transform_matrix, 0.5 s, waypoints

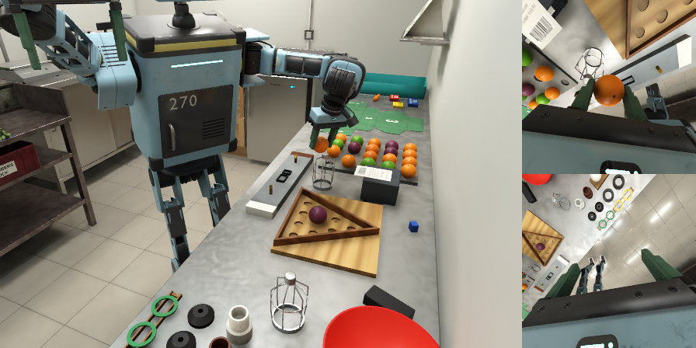R 529 -372 517, 9 0 -100, 0 -100 0, 110. L 412 263 182, -25 0 -97, -22 -97 5, 50. Base. Camera 1134 -448 608, -73 49 -47, 56 83 0
right matrix: 0.996 0.001 0.090 0.529 0.001 -1.000 0.001 -0.372 0.090 -0.001 -0.996 0.517; gripper: 0.110
left matrix: 0.942 -0.225 -0.248 0.412 -0.232 -0.973 0.003 0.263 -0.242 0.055 -0.969 0.182; gripper: 0.050
base: 0.000 0.000 0.000

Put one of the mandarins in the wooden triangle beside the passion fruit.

right matrix: 0.996 0.001 0.089 0.529 0.001 -1.000 0.002 -0.372 0.089 -0.002 -0.996 0.517
left matrix: 0.926 -0.258 -0.275 0.496 -0.246 -0.966 0.076 0.136 -0.286 -0.003 -0.958 0.102; gripper: 0.043
